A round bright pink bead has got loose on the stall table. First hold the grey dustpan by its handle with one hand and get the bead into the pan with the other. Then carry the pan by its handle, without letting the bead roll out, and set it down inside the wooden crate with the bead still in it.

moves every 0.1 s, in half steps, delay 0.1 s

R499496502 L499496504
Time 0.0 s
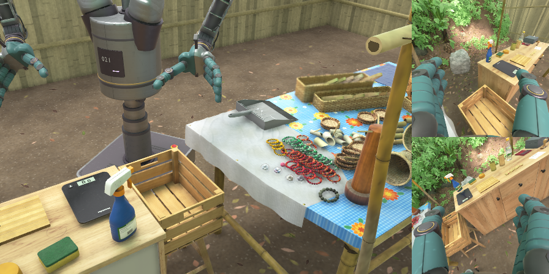C532 R316659594533534412410539482202t500381732i537616735m500616735r463616735e278518678 L486652577484521404401498517202t500620732i537383734m500383734r463383734e537527665

Li500497499r500497499
Li500483493r500483493
R499498504 L499496502i500472487r500472487
Li500463478r500463478
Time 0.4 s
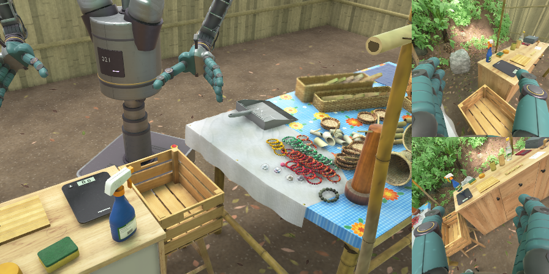C532 R316659594533535412410539482202t500381732i537616735m500616735r463616735e278518678 L486652577484521404401498516202t500620732i537373731m500383734r463373731e537527665

Li500474482r500474482
Li500481485r500481485
hold
hold
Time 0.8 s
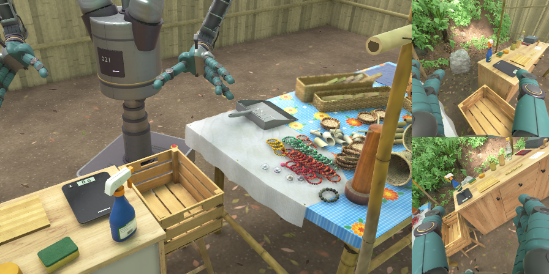C532 R316659594533535412410539482202t500381732i537616735m500616735r463616735e278518678 L486652577484521404401498516202t500620732i537339709m500383734r463339709e537527665

R501496503 Lt500499500m500501500
R510498501500498500500t500506500i500494500m500494500r500494500 L503498503t500494500m500506500
R526500498501494498500t500511500i500489500m500489500r500489500 L511500504499502502500t500489500m500512500
R548504495499488496500t500511500i500489500m500489500r500489500 L523506506501504504500t500489500m500512500
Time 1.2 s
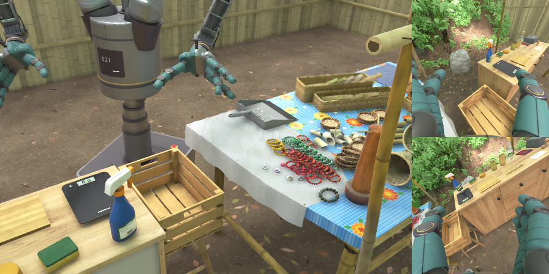C532 R317659594534535412410539481199t500385732i537612735m500612735r463612735e278518678 L486652577483521404401498517200t500616732i537336707m500388735r463336707e537527665

R568508492500482494500t500509499i500489499m500489499r500489499 L533510507500504506500t500491500m500511500
R592510491503476492500t500507499i500489499m500489499r500489499 L550512509502504507500t500493500m500511500
R609510491503472492500t500506500i500489500m500489500r500489500 L564514509502506505500t500494500m500511500
R622512495503470492500t500506500i500488500m500488500r500488500 L576514511503508503500t500493499m500511499
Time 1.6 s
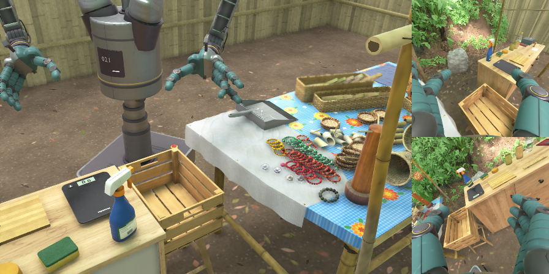C532 R335662591548533419416544468172t500397732i537596734m500596734r463596734e281521673 L495655578479521405402493520172t500604733i537336707m500404735r463336707e539528668

R625512498503468492500t500507500i500487500m500487500r500487500 L584516514504506501500t500493499m500511500
R628512503503466492500t500508500i500488500m500488500r500488500 L590514514506504500500t500492499m500512500
R626512507502466494500t500509499i500488500m500488500r500488500e548526451 L592514515507504498500t500492500m500513500
R626510514504466495500t500510499i500487500m500487500r500487500e554522453 L595512518508504496500t500491500m500512500
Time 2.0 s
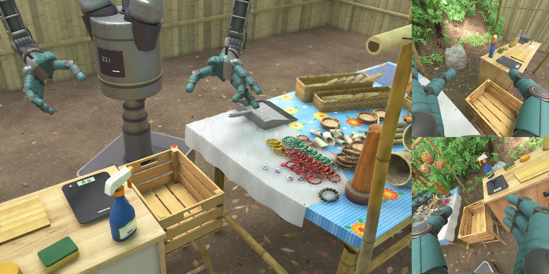C532 R363665591568531433428549451149t500405732i537582734m500582734r463582734e287527664 L513659580473524407404490525149t500595732i537336707m500418735r463336707e540527672

R629508519504464495500t500510499i500488500m500488500r500488500e555522455 L597512520508504494500t500491500m500512500
R625510524503464497500t500511500i500488500m500488500r500488500e557522456 L598512523509502492500t500490500m500512500
R623510529501464498500t500511500i500488500m500488500r500488500e564522456 L596512522509502492500t500490500m500512500
R624508534501464498500t500512500i500488500m500488500r500488500e569520458 L595512524509500492500t500490500m500512500
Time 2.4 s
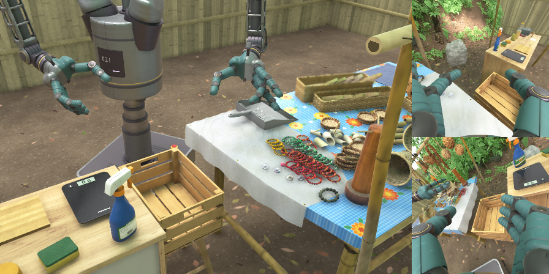C532 R391668596584529454446553435122t500417732i537566734m500566734r463566734e299532654 L534663584469531410405491529123t500585732i537336707m500433734r463336707e541526675

R624510538502464501500t500512500i500488500m500488500r500488500e577518461 L595512526511500491500t500490500m500512500
R623510542501464503500t500512500i500488500m500488500r500488500e580518464 L594510528511500491500t500489500m500512500
R622510546499462502500t500512500i500488500m500488500r500488500e584518465 L593510530511498491500t500490500m500512494
R619512549497462503500t500512500i500488500m500488500r500488500e594520466 L593512532512498489500t500489500m500512486
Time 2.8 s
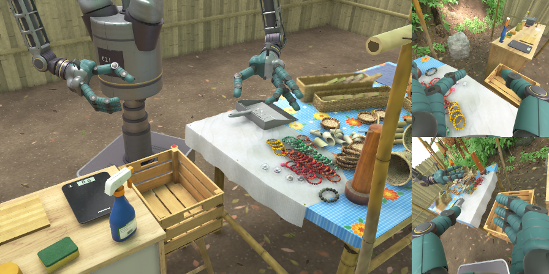C532 R418671604593529479466553423093t500430732i537552734m500552734r463552734e314537646 L555667589469539413405493531097t500573732i537336707m500448734r463336707e543527677

R618514551496462505500t500512500i500488500m500488500r500488500 L591512531512498489500t500488500m500512480
R619516555496462507500t500512500i500488500m500488500r500488500 L590512533514498490500t500488500m500511483
R618516557493462508500t500512500i500495500m500495500r500495500 L591514537514498490500t500488500m500510490
R616518556490462509500t500512500i500495500m500495500r500495500e622508489 L588516539514498490500t500488496m500510496
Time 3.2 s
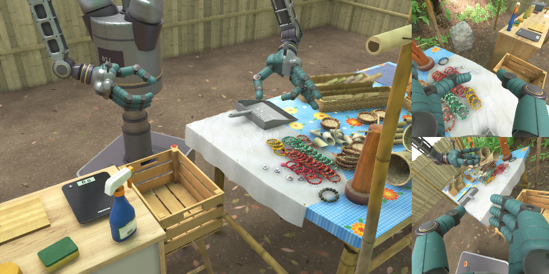C532 R444675616595532506488550414065t500444732i537537734m500537734r463537734e334541639 L575671596471549418405496531067t500560732i537336707m500465713r463336707e544530677

R616522556488462511500t500512500e632504496 L586518540514496490500t500488489m500506499
R618524557485462512500t500512500e634508503 L586518540516496491500t500489485m500504500
R617526555483464513500t500501500e633508512 L582518539516496491500t500488480
R618528551481468513500t500505498i500496499m500496499r500496499e635508521 L572518535513496492500t500489485
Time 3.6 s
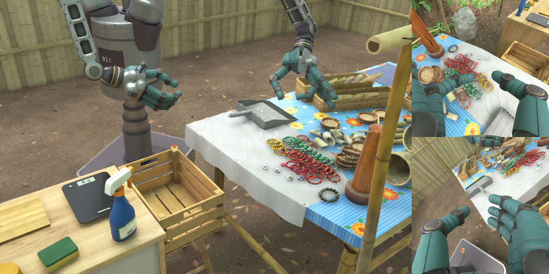C532 R469681629586540530511543410048t500458732i537534734m500534734r463534734e360544638 L595676605474560424405497531043t500544720i537336707m500473711r463336707e546535678

R619528547479470512500t500502500i500499500m500499500r500499500 L559514531510496491500t500491492
R621530543475472512500t500504500i500501500m500501500r500501500 L542510525507498492500t500494498
R622530539473476512500t500503501 L526504515506498496500t500495501
R622528538471478509500t500504500e621514548 L512502508t500507504m500502499
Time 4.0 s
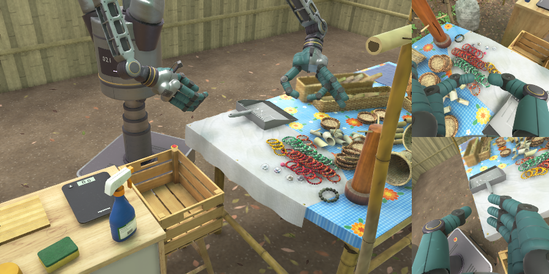C532 R495689638573553543531531410045t500460731i537533734m500533734r463533734e388546643 L607680610477566428405499530031t500533707i537336707m500473711r463336707e548540678

R623528536470482507500t500506498i500496499m500496499r500496499e615518552 L502498505501498496500t500497501m500500499
R626526534472486503500t500501500i500500501m500500501r500500501e607520558 L499496504m500499500
R623526536472488501500t500504500i500498500m500498500r500498500 Lm500499500
R612524532472492501500t500499501i500502500m500502500r500502500
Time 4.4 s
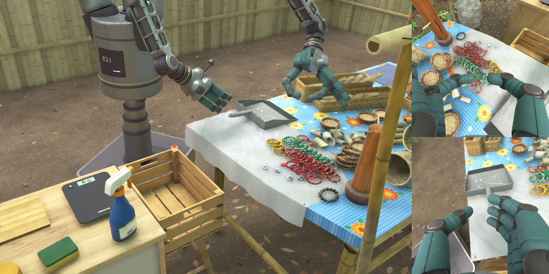C532 R522696646564564543544516412040t500464731i537533734m500533734r463533734e413551654 L608680611479567429404501529030t500531709i537336707m500473710r463336707e548540678

R598520527475494500500i500501500m500501500r500501500 Lt500499499
R575512521482498498500
R554508516486500497500
R529502508
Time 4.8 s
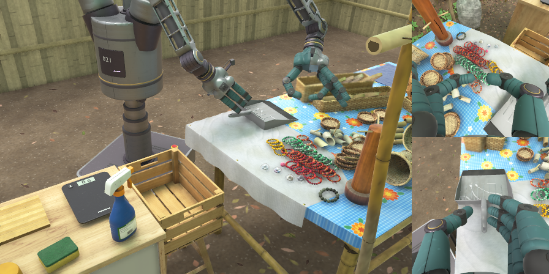C532 R542702651560570538550503414041t500464731i537533734m500533734r463533734e429556665 L608680611479567429404501529028t500529708i537336707m500473710r463336707e548540677

R511498504495504496500
hold
hold
hold
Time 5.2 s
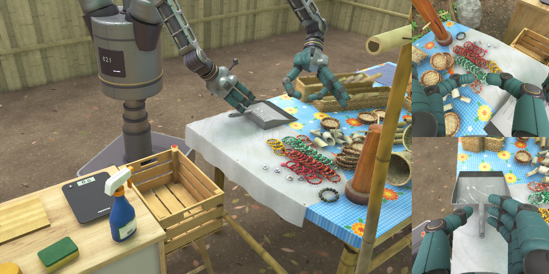C532 R545702652562571535549500413041t500464731i537534734m500534734r463534734e431556666 L608680611479567429404500529028t500529708i537336707m500473710r463336707e548540677

R499496502500500500500
R499496502
hold
hold
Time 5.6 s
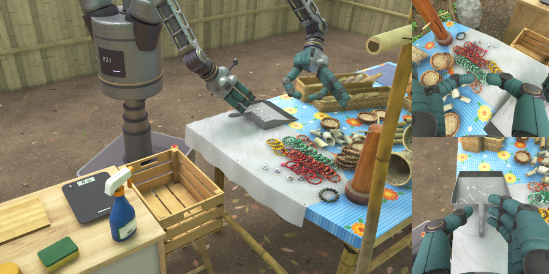C532 R545702652562571535549500413041t500464731i537534734m500534734r463534734e430556666 L608680611479567429404500529028t500529708i537336707m500473710r463336707e548540677

hold
R497496503 L499494504
R496494505 L496492505
L496492505
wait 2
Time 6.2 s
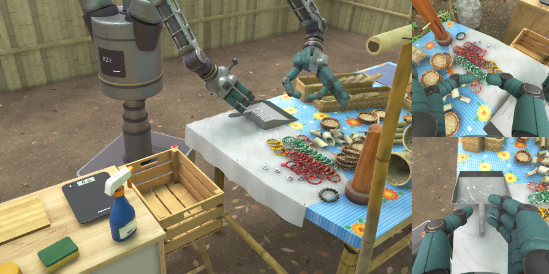C532 R544702652562571535549500413041t500464731i537534734m500534734r463534734e430556666 L608680611479567429404500529028t500529708i537336707m500473710r463336707e548539677

L499496502
R498502499 L497498497503502499500
R495510496t500505499i500497499m500497499r500497499 L492500491503504497500
R494522494t500501500i500498500m500498500r500498500e510534501 L488502479504510493500
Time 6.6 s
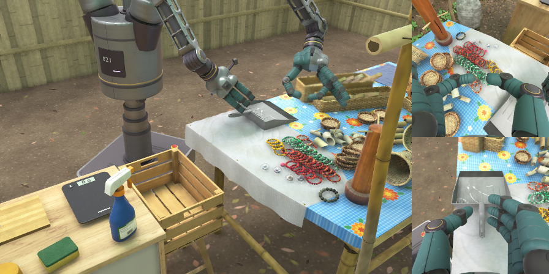C532 R544702652562571535549500413041t500464731i537534734m500534734r463534734e430556666 L608680611479567429404500529028t500529708i537336707m500473710r463336707e548539677

R494530494t500503500e514542503 L486506472508514488500
R495538496t500511497i500494499m500494499r500494499 L479510461513518486500
R496542494t500503500i500496500m500496500r500496500 L476514454515520482500
R496542499t500502501i500496500m500496500r500496500 L473516449517522481500e478500448
